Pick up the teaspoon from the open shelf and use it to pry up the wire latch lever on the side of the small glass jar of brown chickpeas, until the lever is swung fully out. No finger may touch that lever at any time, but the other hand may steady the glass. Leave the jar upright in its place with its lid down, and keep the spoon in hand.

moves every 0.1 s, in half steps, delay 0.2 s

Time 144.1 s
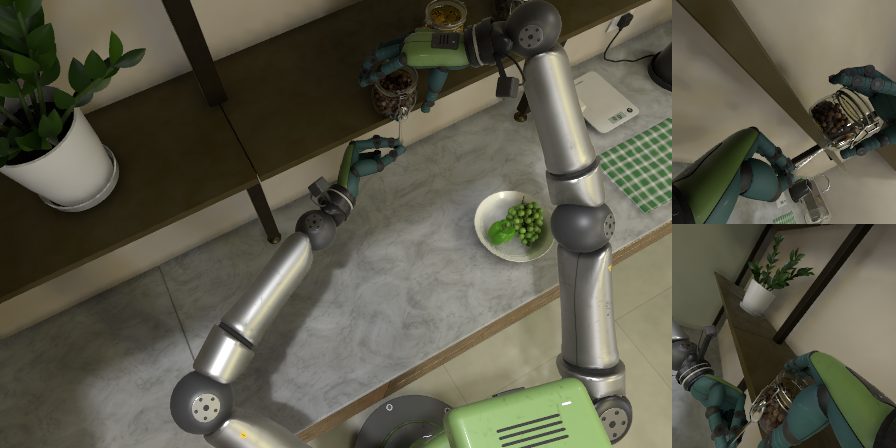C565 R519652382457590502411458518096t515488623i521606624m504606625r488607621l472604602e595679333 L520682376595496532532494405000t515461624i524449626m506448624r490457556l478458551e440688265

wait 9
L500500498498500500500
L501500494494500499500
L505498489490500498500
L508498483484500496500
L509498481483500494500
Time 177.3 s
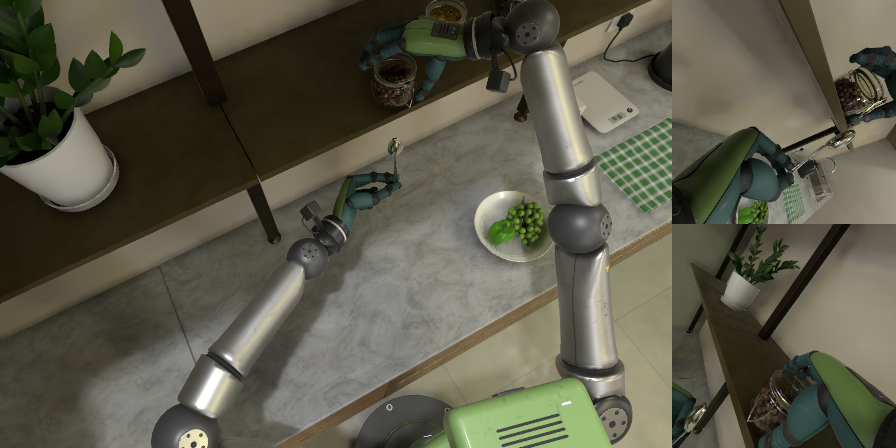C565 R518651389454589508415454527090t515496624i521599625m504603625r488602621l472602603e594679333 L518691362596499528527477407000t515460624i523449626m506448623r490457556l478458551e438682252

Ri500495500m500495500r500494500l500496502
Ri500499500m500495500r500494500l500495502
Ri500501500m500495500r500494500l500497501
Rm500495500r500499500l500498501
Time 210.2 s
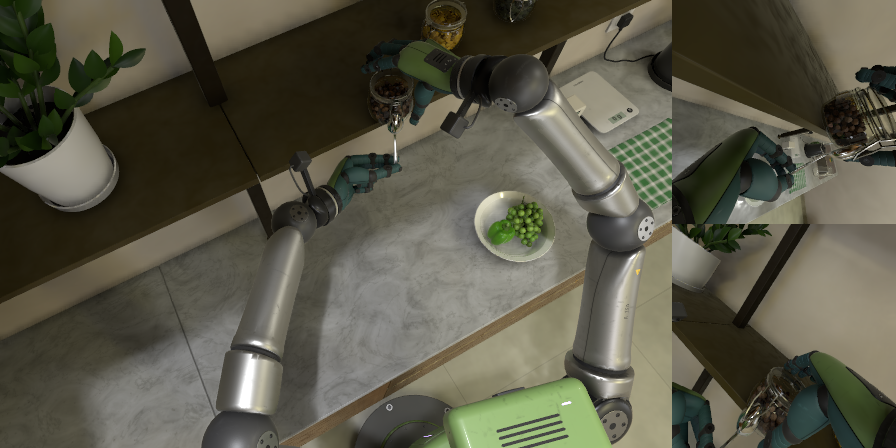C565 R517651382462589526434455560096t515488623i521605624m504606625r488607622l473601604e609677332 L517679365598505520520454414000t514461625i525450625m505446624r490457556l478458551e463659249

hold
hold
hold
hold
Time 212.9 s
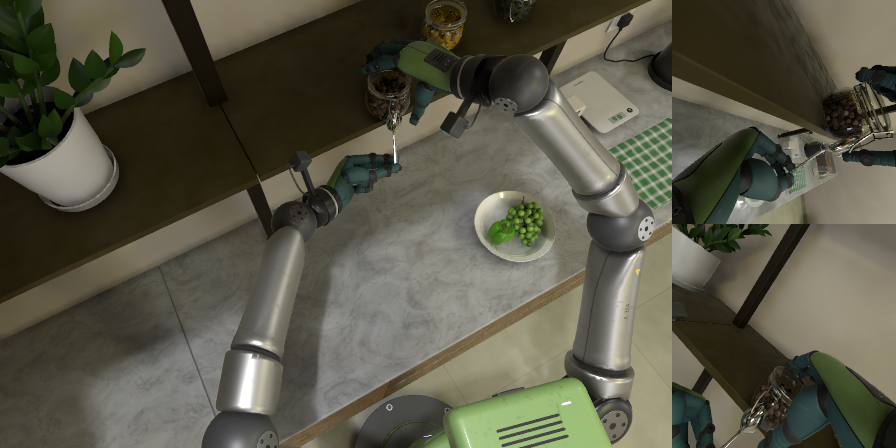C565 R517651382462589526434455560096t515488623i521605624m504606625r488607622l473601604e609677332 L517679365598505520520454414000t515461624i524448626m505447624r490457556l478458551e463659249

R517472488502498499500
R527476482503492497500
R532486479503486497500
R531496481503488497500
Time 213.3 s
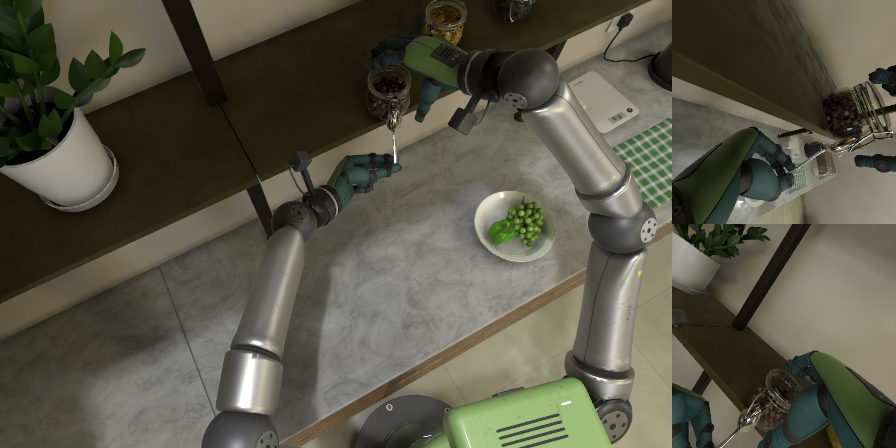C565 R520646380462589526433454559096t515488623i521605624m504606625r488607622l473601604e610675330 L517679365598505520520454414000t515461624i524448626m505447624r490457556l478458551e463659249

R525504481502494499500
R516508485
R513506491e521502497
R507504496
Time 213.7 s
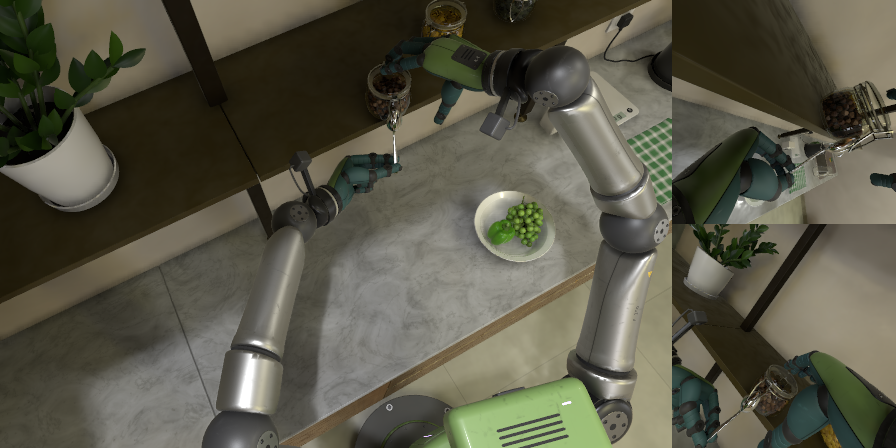C565 R526646376462589525429454553096t515488623i521605624m504606625r488607622l473601604e616677331 L517679365598505520520454414000t515461624i524448626m505447624r490457556l478458551e463659249

hold
hold
R498500500
hold
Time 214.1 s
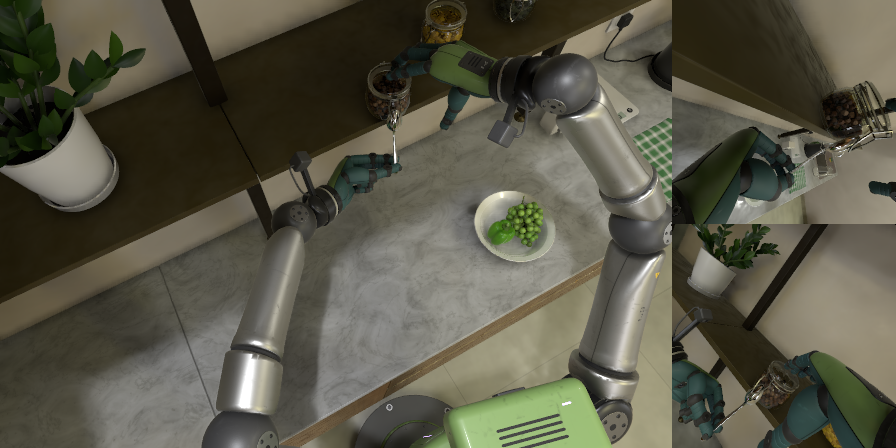C565 R527647375462589525429455553096t515488623i521605624m504606625r488607622l473601604e618677331 L517679365598505520520454414000t515461624i524448626m505447624r490457556l478458551e463659249

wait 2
R500502500
R500504500
R500506500
R500506500
R500506500
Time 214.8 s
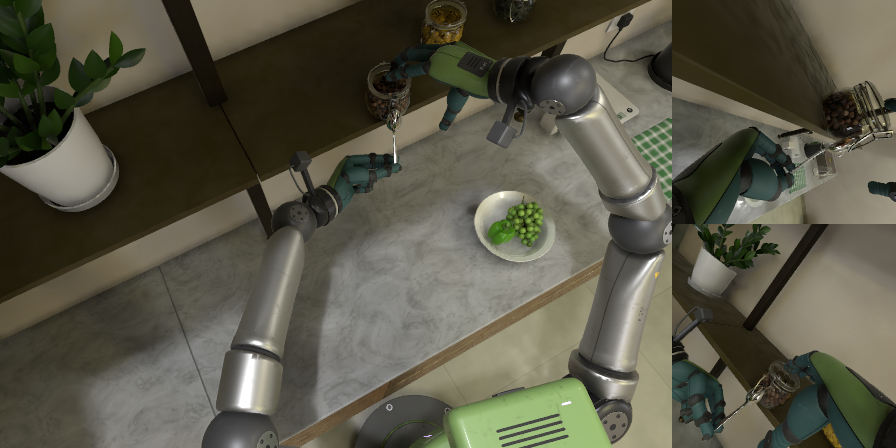C565 R527647375462589525429455553096t515488623i521605624m504606625r488607622l473601604e618677331 L517679365598505520520454414000t515461624i524448626m505447624r490457556l478458551e463659249

R500506500
R500506502
R500506502
R500506500
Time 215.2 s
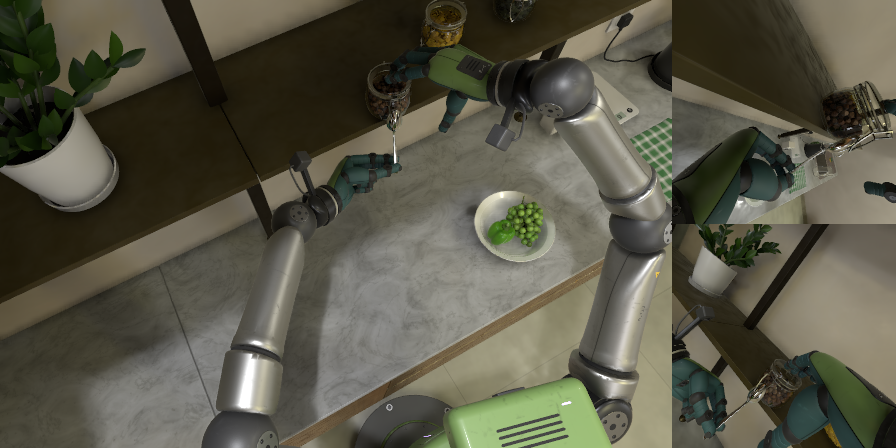C565 R527648374462589525429454553096t515488623i521605624m504607625r488607622l473601604e619677332 L517679365598505520520454414000t515461624i524448626m505447624r490457556l478458551e463659249

R500508500
R500510502
R500500500500500500500m501497500 Lt502483493i498507497
R500498502
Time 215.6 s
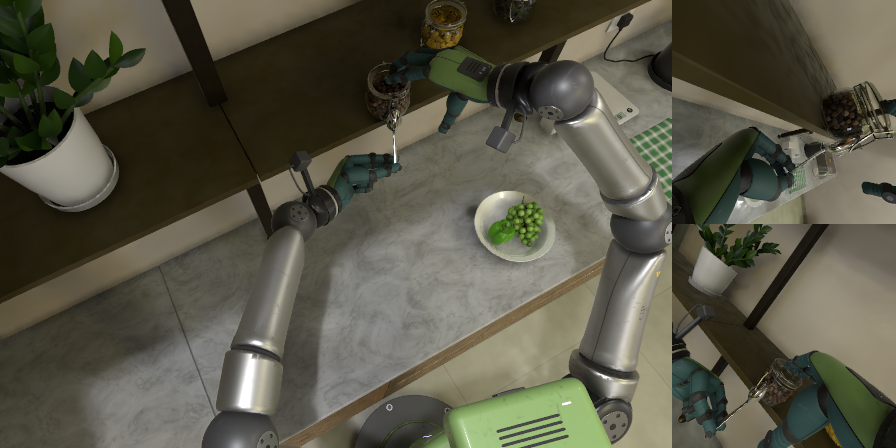C565 R527649374461589526429454553096t515488623i521607624m504608625r488607622l473601604e620678332 L517679365598505520520454414000t515461624i524448626m505447624r490457556l478458551e463659249

R498500501499500498500m500497501
hold
hold
hold
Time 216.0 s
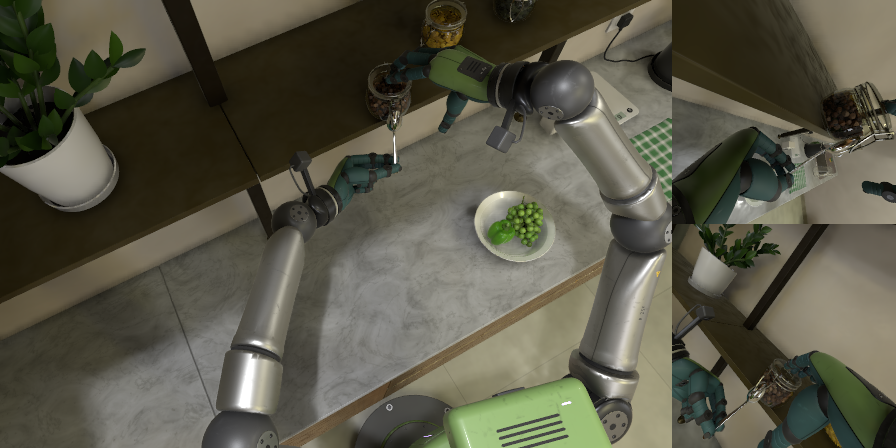C565 R527649374462589526429454553096t515488623i521606624m504606625r488607622l473601604e619678332 L517679365598505520520454414000t514461624i523449625m505447624r490457556l478458551e463659249

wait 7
R500504502
R500506502
R500508502
R500510502m499497501
hold
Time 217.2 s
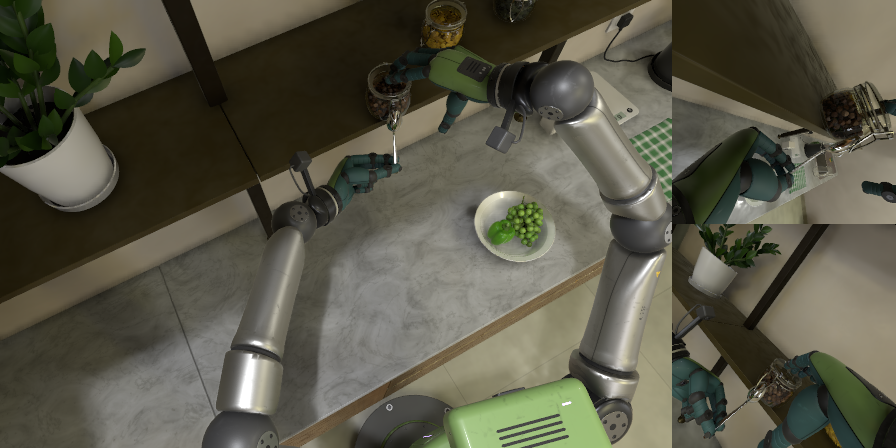C565 R527649374461588526429453553096t515488623i521606624m504607625r488607622l473601604e620678332 L517679365598505520520454414000t514461624i523449626m505447624r490457556l478458551e463659249

hold
hold
Rm499495501 L499498496496500499500
L500496492492500500500e504496493
L501494488490500500500
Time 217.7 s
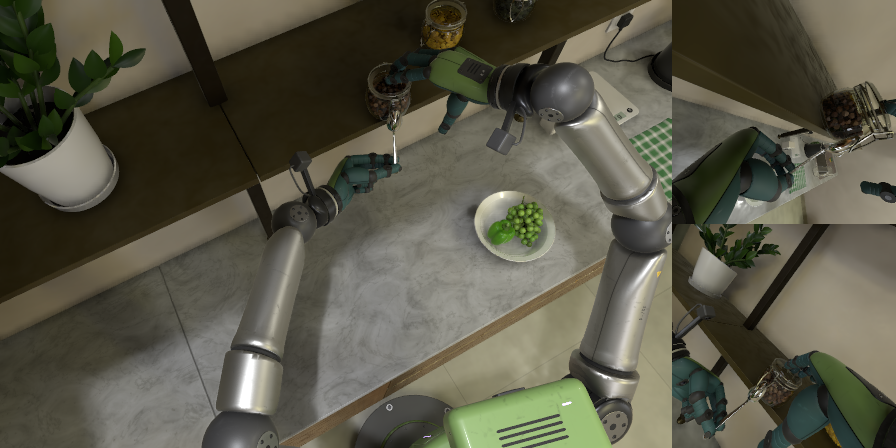C565 R527649374461588526429453552096t515488623i521607624m504608625r488607622l473601604e620679332 L517679364598505520520453414000t514461624i523448626m505447624r490457556l478458551e464659249

Ri501498500m500494501 L501492486488500499500
L502492484488500499500e511490488
Ri500497501 L501494486488500499500e503496488
Ri500496501 L501494488488500499500e502496492
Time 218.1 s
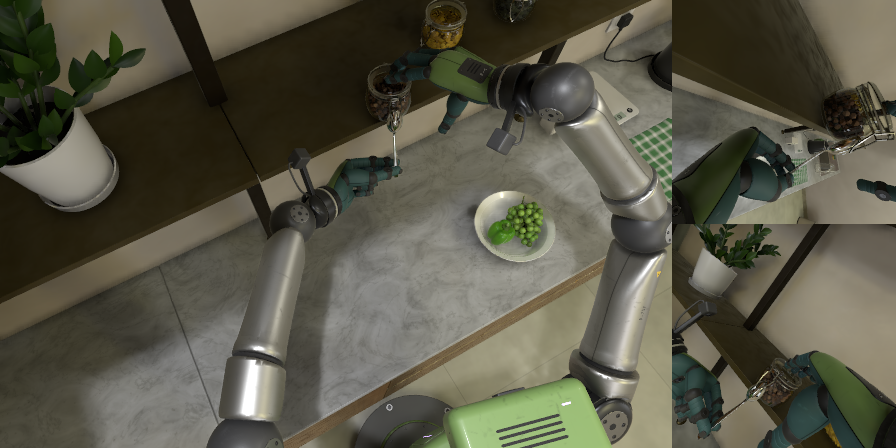C565 R527649374460588526429453552096t515488623i522607623m505607625r488607622l473601604e620679332 L517678361598506520520446418000t514461624i523448626m505447624r490457556l478458551e466657246

Ri500494502m499494502 L500494490492500500500
Ri500493502 L501496494496500499500
Ri499491503m499493502
Ri499490503
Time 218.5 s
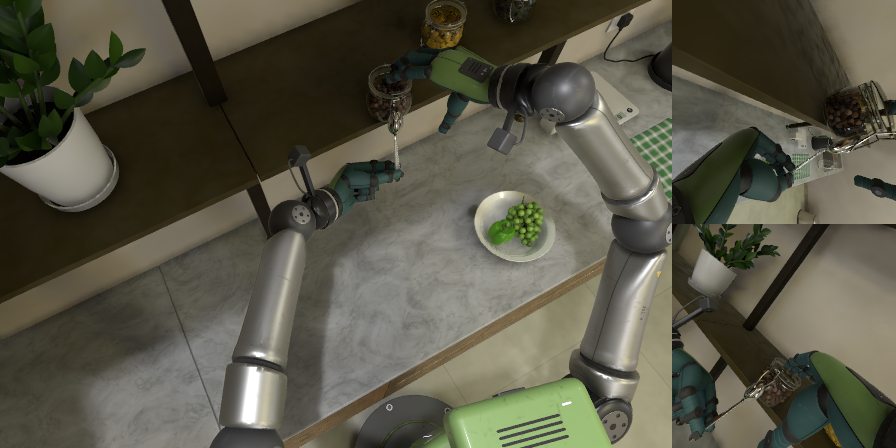C565 R527648374460588526429452552096t515488623i521606623m504607625r488607622l473601604e620679332 L518676359598507520520441422000t514461624i523448626m505447624r490457556l478458551e466657245

Ri499489503
Ri500488503 L500500500
Ri500487503
Ri500487503m499495501
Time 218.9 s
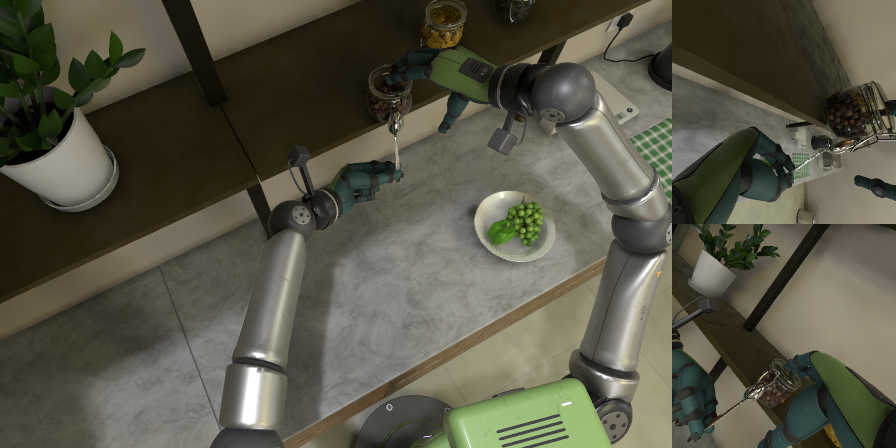C565 R527648374460588527429452552096t515488623i521605624m504606626r488607622l473601604e620679332 L518677359598507520520441422000t514461624i523448626m505447624r490457556l478458551e466657245

hold
Rm499496501
hold
Rm499497501
hold
Ri499488503
hold
Rm499498500
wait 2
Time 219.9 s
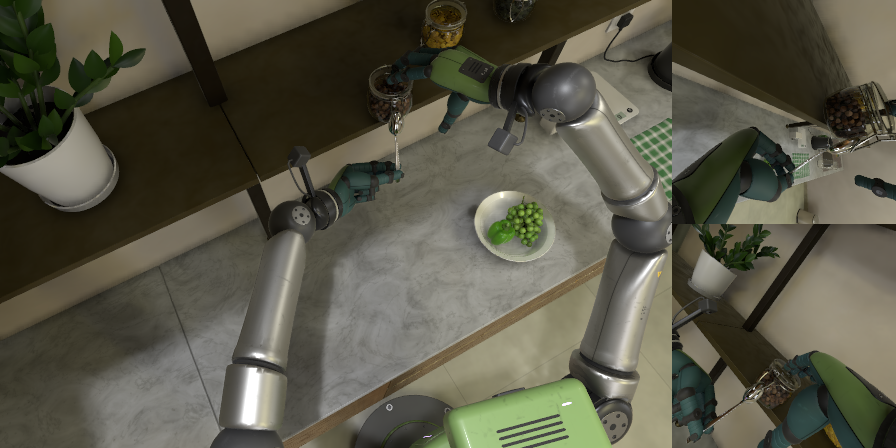C565 R527648374460588526429452552096t515488623i521604625m504606625r488607622l473602604e620679332 L518677359598506520520441422000t514461624i523448626m505447624r490457556l478458551e466657245

hold
Rm500499501
Ri500487503
hold
hold
Rm499499500
hold
hold
hold
Rm499500500
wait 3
L499500504502500500500m500511494
L498502508508500500500
L499506512516500502500
Rm500500501 L498508516522500501500
Rm501500500 L498508518526498502500
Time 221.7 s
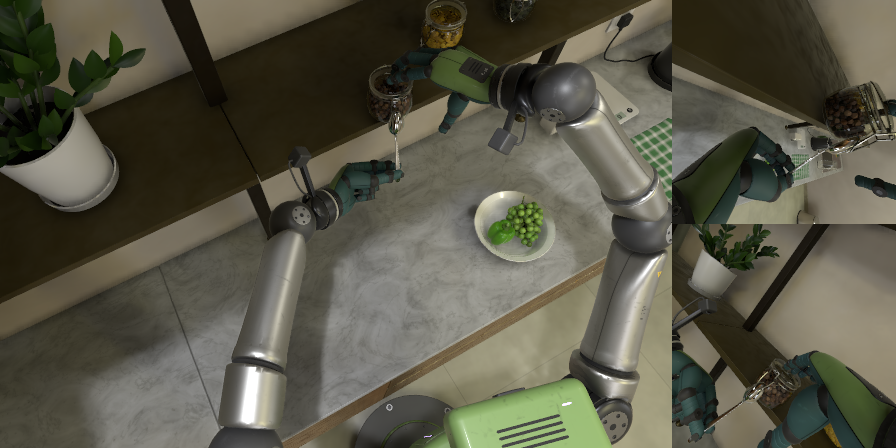C565 R527648374460588526429452552096t515488623i521604625m503606625r488607622l473602604e620679332 L518677360598506520520444419000t514461624i523448626m505447623r490457556l478458551e464658246

L497510520528498503500
L499508520528500503500
L499508522529500501500
L497506520527500500500
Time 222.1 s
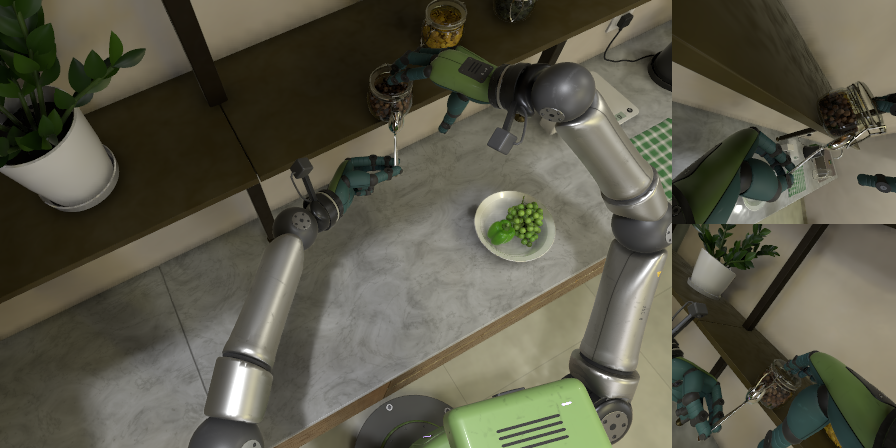C565 R527649374460588526429452552096t515488623i521602625m504606625r488607622l473602604e620679332 L517679364598504522522462410000t514461624i523448626m505448623r490457556l478458551e454665250

L496504517522498501500
L499498514514498501500
L500494508
L501494502
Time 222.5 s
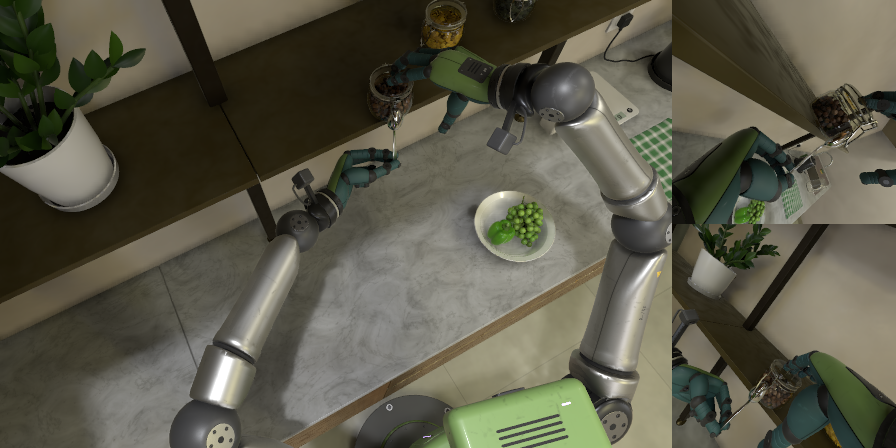C565 R527649374460588526429453553096t515488623i521602625m504606625r488607622l473602604e620679332 L517680368597501523523480405000t515461624i523448626m505448623r490457556l478458551e447673254

L500498500
Rm500501501
Ri499489502
L500502502502500500500
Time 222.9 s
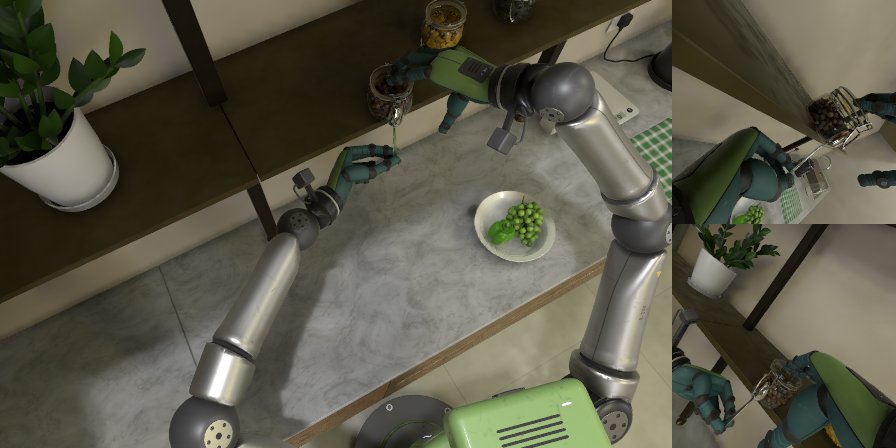C565 R527649374460588526429453553096t515488623i521602625m504606625r488607622l473602604e620679332 L517679369597501523523481405000t515461624i523448626m505448623r490457556l478458551e447673255

Lt501483493m501508495
hold
hold
Rm500499500 Lm499507496
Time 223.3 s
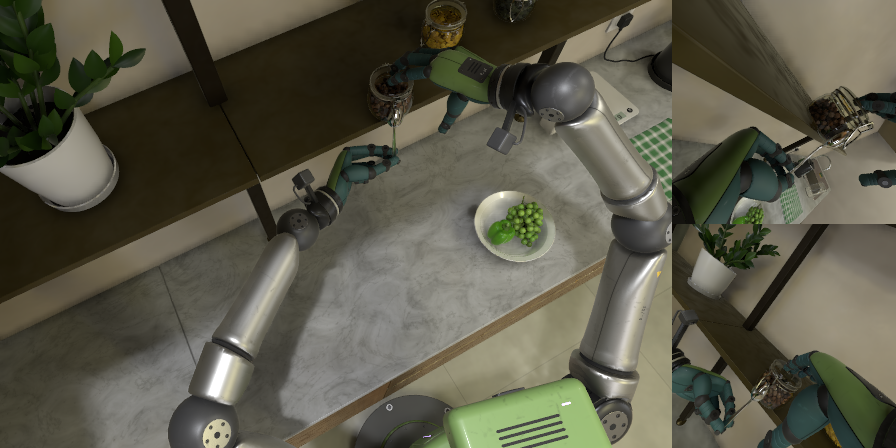C565 R527649374460588526429453553096t515488623i521602625m504607626r488607622l473602604e620679332 L517679369597501523523481404000t515461624i523448626m506448623r490457556l478458551e446674255

L500500500
Rm499499499
hold
hold
hold
hold
Rm501499501
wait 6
Ri500489503
Rm500499500
hold
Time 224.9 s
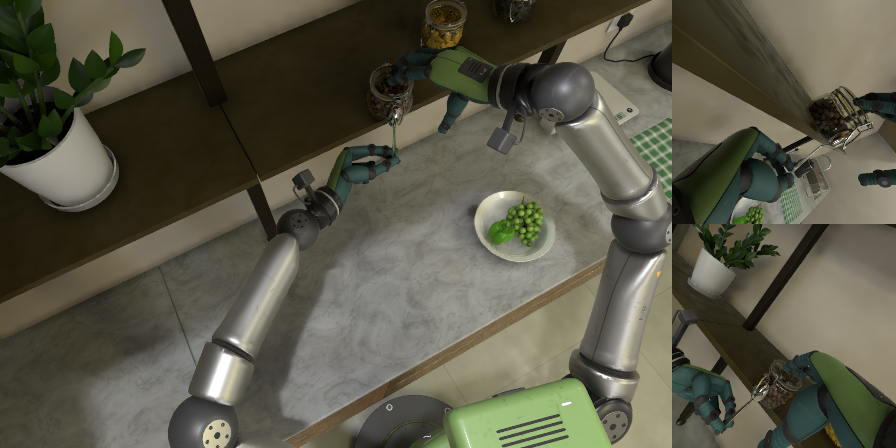C565 R527649374460588526429453552096t515488623i521602625m504607625r488607622l473602604e620679332 L517679369597501523523481404000t515461624i523448626m506448623r490457556l478458551e446674255

Ri500489502 Lt501482493m499507497
hold
Ri500490502
hold
hold
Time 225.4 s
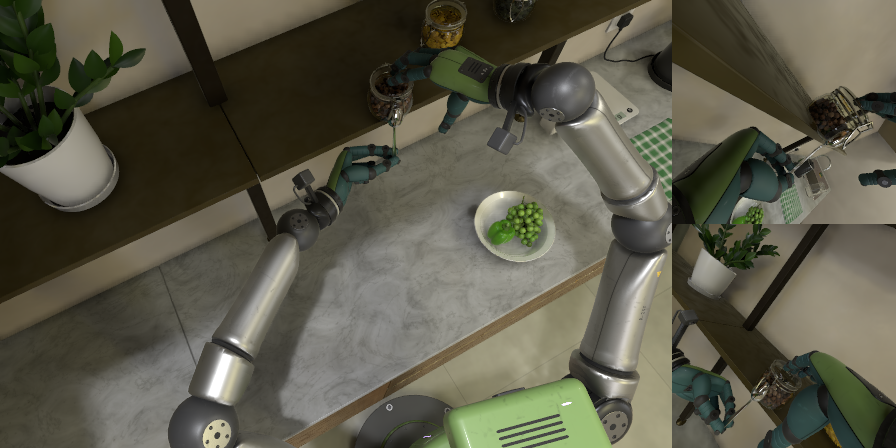C565 R527649374460588526429452553096t515488623i521602625m504606625r488607622l473602603e620679332 L517679369597501523523481404000t515461624i523448626m506448623r490457556l478458551e446674255

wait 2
L500496500498500500500
L500492498496500499500
L500492498
L500494498498500500500
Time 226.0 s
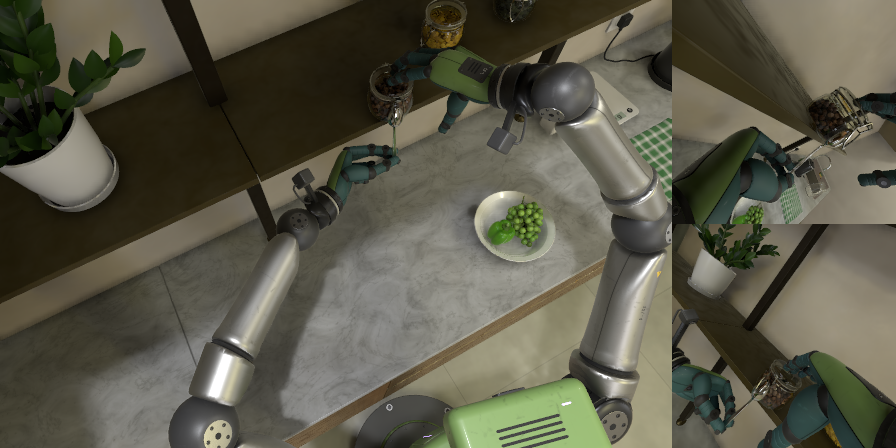C565 R527649374460588526429453553096t515488623i521602625m504606625r488607622l473602603e620679332 L517678368597501523523480405000t515461624i523447626m506448623r490457556l478458551e448672254

L500496500498500500500
L500498500
hold
hold
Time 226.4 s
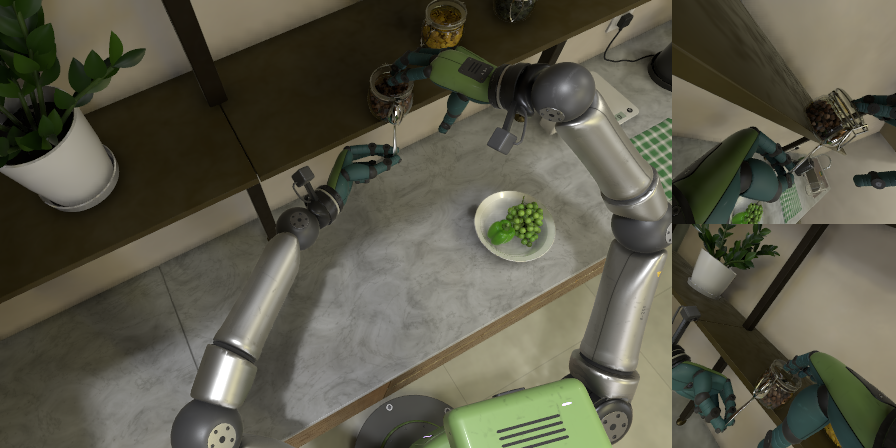C565 R527649374460588526429453553096t515488623i521602625m504606625r488607622l473602603e620679332 L517677368597501523523479405000t515461624i523447626m506448623r490457556l478458551e448671253

hold
hold
hold
Ri499489502
